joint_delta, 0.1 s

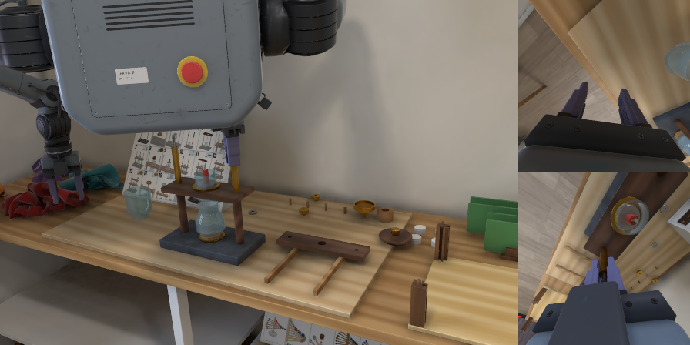R joints 107 18 -113 137 -66 -3 100, 271 -77 262, 1 1 -100, 96 27 1, 16. L joints 91 66 -121 106 -61 -7 -37, 399 400 143, 0 0 -100, 27 -96 0, 56. Torso joints 589. Base. Camera -848 -170 611, 94 3 -33, 1 -100 -7

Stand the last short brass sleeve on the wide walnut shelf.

R500500500500500500500514 B500500500
